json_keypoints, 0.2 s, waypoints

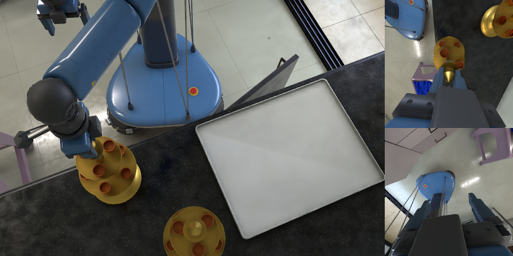R 239 -220 195, 0 0 -100, 0 -100 0, 94. L 638 -129 307, 0 0 -100, 99 12 0, 26. Base. Camera 910 74 1062, -37 3 -93, 8 100 0
{"right": {"points": [239.4, -220.3, 315.2, 239.4, -163.3, 195.2, 239.4, -277.3, 195.1]}, "left": {"points": [638.1, -128.4, 426.5, 661.0, -125.6, 306.5, 614.9, -131.4, 306.6]}, "base": [0.0, 0.0, 0.000]}

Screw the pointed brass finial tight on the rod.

{"right": {"points": [240.2, -219.9, 315.2, 240.2, -162.9, 195.2, 240.2, -276.9, 195.2]}, "left": {"points": [639.4, -127.6, 426.6, 679.2, -122.7, 306.5, 599.4, -132.6, 306.6]}, "base": [0.1, 0.1, 0.000]}
